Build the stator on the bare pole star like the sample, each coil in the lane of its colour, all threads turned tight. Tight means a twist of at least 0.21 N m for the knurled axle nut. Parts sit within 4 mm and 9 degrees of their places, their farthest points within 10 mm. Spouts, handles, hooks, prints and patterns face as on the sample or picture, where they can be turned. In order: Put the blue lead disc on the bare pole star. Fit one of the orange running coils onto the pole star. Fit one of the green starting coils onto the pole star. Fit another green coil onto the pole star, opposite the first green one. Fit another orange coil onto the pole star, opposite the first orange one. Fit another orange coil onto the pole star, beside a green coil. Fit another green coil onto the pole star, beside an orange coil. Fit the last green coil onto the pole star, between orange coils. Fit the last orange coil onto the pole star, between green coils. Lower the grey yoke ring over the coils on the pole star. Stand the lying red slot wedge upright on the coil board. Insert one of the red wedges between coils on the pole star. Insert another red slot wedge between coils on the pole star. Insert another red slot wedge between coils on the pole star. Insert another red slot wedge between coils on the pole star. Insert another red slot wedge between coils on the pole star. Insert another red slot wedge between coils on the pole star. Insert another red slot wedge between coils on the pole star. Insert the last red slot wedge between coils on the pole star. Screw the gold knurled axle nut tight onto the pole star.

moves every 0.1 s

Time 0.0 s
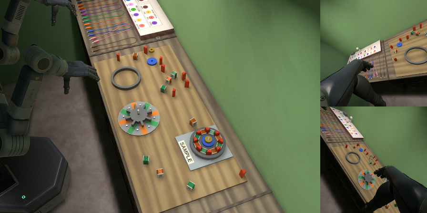C552 R426711449500600500574500567096t515488623i521606624m504606625r487607622l472604602e378715386 L388718560500600500426500433096t515512623i521394624m504394625r487393622l472396602e334720501

R498499500 L498499500
Lm500502500
Li498500500m500519499r500511501l500502501
Li496500500m500544485r500542494l502524507
Li495500500m501555462r502563467l506554496
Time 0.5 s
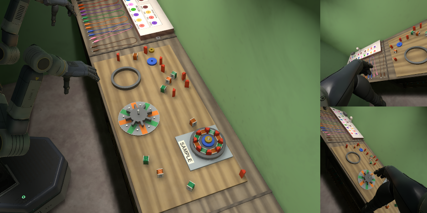C552 R426711449500600500574500567096t515488623i521606624m504606625r487607622l472604602e378715386 L388718560500600500426500433092t515512623i519394624m504417622r487410622l472403606e334720501

Lm502541456r503550448l507561468
Li498500500m502517469r502523457l505538455
Lm501504488l501510466
Lm500501494l500499484
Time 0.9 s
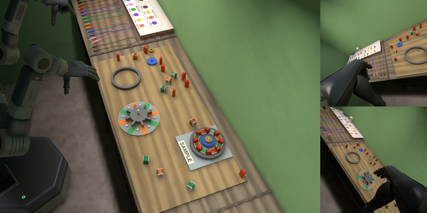C552 R426711449500600500574500567096t515488623i521606624m504606625r487607622l472604602e378715386 L388718560500600500426500433072t515512623i515395624m506456579r490461571l478461564e334720501

Lm500500496r500500498
Rm500498500 Lr500499496l501500496
Ri498500500m500481499r500489501l500498501
Ri496500500m500456485r500458494l502476507 Lm500500499r500500498
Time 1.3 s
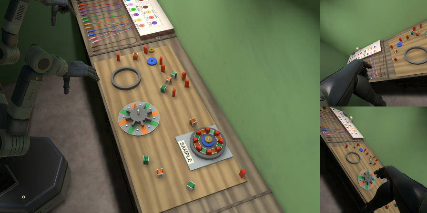C552 R426711449500600500574500567096t515488623i520606624m504594625r487599622l472602603e378715386 L388718560500600500426500433072t515512623i515394624m506456575r490460567l479461559e334720501

Ri495500500m502445462r502437467l506446496 Lr500500499
Rm502459456r503450448l507439468
Ri498500500m502483469l505462455
Rl501489465
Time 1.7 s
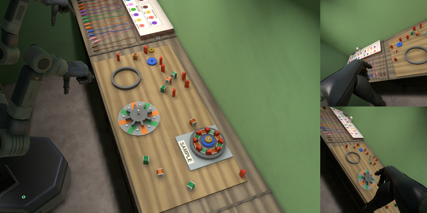C552 R426711449500600500574500567071t515488623i516605624m506544579r490540572l479537570e378715386 L388718560500600500426500433072t515512623i515394624m506456574r490460566l479461559e334720501

Rm500499494l500500486
Rm500500496r500500495l501500495
Rl501501496 L499499501
Rr500501497l500501497 L499496503500499498500
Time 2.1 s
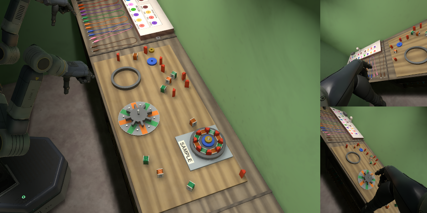C552 R426711449500600500574500567072t515488623i515605624m506544575r490540567l479538561e378715386 L388718560500600500426500433072t515512623i515394624m506456574r490460566l479461559e334720501

L500492506500497496500e502502507
L500487510501496494500e504503513
L500482515501495493500e505503518
L501477518501494491500e506504525
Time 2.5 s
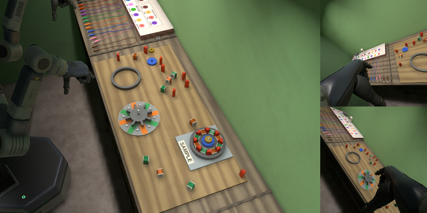C552 R426711449500600500574500567072t515488623i515605624m506544575r490541566l479539560e378715386 L390711566510600502431508428072t515512623i515394624m506456574r490460566l479461559e336721506

L501474520502493489500e506505530
L500473522502492489500e505504533
L499472522502492489500e504502538
L498472522503492488500e502503541
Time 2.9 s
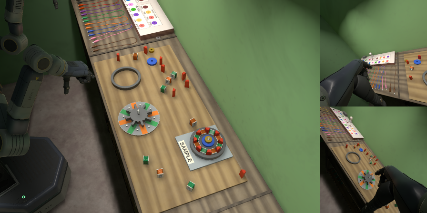C552 R426711449500600500574500567072t515488623i515605624m506544575r490541566l479539560e378715386 L391699575525596508443521421072t515512623i515394624m506456574r490460566l479461559e338722521

L497475522503492489500e499504545
L497479521503493490500e495506549
L497485520503493492500e491506551
L497492520502494494500e488504549
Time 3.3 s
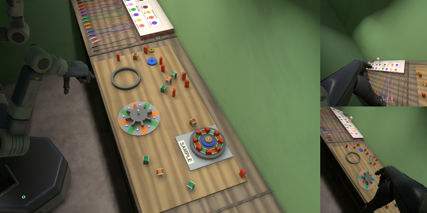C552 R426711449500600500574500567072t515488623i515605624m506544575r490541566l479539560e378715386 L391691585537592516456532416072t515512623i515394624m506456574r490460566l479461559e336725543

L497500521501494497500e483503550
L495509522500493499500e479502550
L493519523498492502500e475502548
L491527525497492504500e472501545
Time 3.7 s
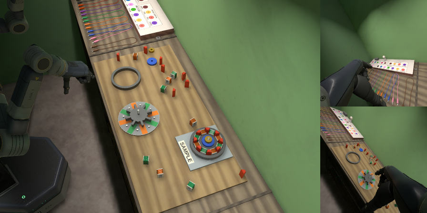C552 R426711449500600500574500567072t515488623i515605624m506544575r490541566l479539560e378715386 L389697595533592520466531411072t515512623i515394624m506456574r490460566l479461559e327726565

L487533527496491505500e469503541
L483539528494490506500e467503537
L479543529493489507500e465501534
L475545529493489508500e465500530
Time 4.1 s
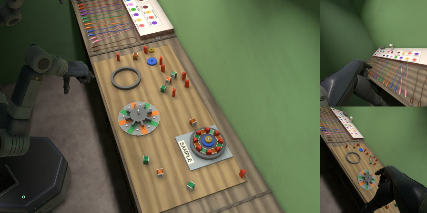C552 R426711449500600500574500567072t515488623i515605624m506544575r490541566l479539560e378715386 L381715608521597516478520405072t515512623i515394624m506456574r490460566l479461559e312727582

L472545527492488508500e466501525
L470543525492488507500e469499521
L469539522493488507500e471500517
L470535518493489507500e475499513
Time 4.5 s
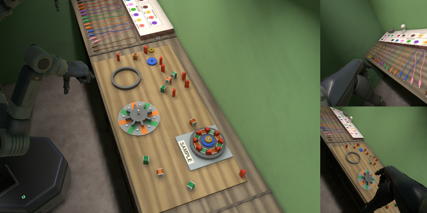C552 R426711449500600500574500567072t515488623i515605624m506544575r490541566l479539560e378715386 L367735618507599507495508400072t515512623i515394624m506456574r490460566l479461559e297727591

L472530515494490506500e479499510
L476524512495492504500e483501507
L481518508496494503500e487500505
L487511505498496503500e492499503
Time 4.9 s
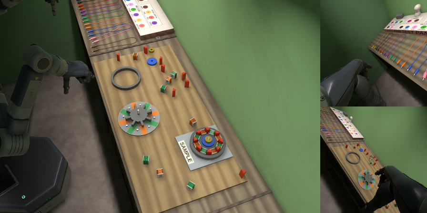C552 R426711449500600500574500567072t515488623i515605624m506544575r490541566l479539560e378715386 L358745623501600501506501400072t515512623i515394624m506456574r490460566l479461559e289727595

L493505502499498502500e497500501
Le500500500
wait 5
L498499500
hold
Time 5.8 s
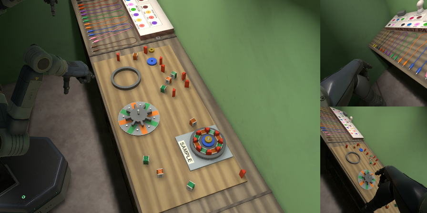C552 R426711449500600500574500567072t515488623i515605624m506544575r490541566l479539560e378715386 L357745623499600500507500400072t515512623i515394624m506456574r490460566l479461559e288727595

hold
hold
B504497497
B510490491
B518483484
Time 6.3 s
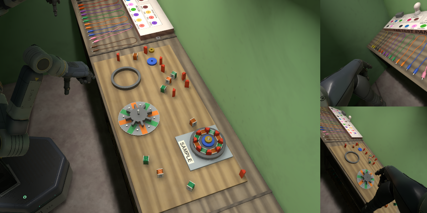C552 R428710447500600500575500566072t515488623i515605624m506544575r490541566l479539560e379715385 L362745622500600500506500400072t515512623i515394624m506456574r490460566l479461559e292727595

L503501499500500500500 B526476478
L503500498 B533469472
B538464467
B541460463
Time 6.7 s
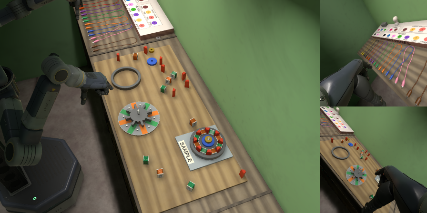C552 R448711433500600500581500559072t515488623i515605624m506544575r490541566l479539560e391715377 L398746613500600500496500400072t515512623i515394624m506456574r490460566l479461559e321728594

B544457460
B546455459
B546455459
B545456459
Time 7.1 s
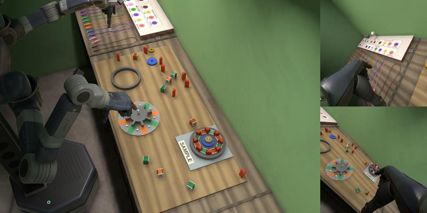C552 R470711410500600500588500548072t515488623i515605624m506544575r490541566l479539560e406715362 L444746595500600500484500401072t515512623i515394624m506456574r490460566l479461559e364727586

B544458461
B541461464
B536466468
B530471473
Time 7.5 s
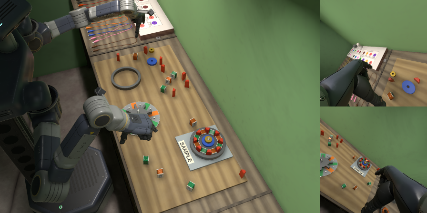C552 R486711389499600500593500538072t515488623i515605624m506544575r490541566l479539560e418715348 L480745576500600500473500404072t515512623i515394624m506456574r490460566l479461559e402727575

B524477479
B517484485
B509492491
hold
